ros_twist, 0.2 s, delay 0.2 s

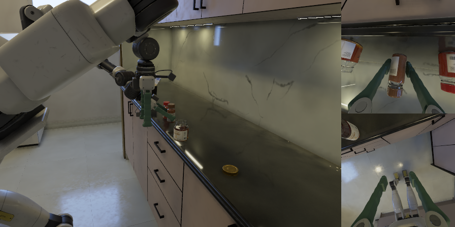R 483 -79 185, 0 0 -100, -13 -99 0, 67. L 721 260 60, 79 -23 -57, 28 96 0, 40. Camera 263 -875 477, 35 88 -31, 93 -36 3

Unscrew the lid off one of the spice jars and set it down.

right_twist: {linear: {x: 0.005, y: 0.055, z: 0.001}, angular: {x: -0.01, y: 0.01, z: -1.75}}
right_gripper: {position: 0.067}
left_twist: {linear: {x: -0.181, y: -0.205, z: 0.014}, angular: {x: 0.01, y: -0.01, z: -0.65}}
left_gripper: {position: 0.031}
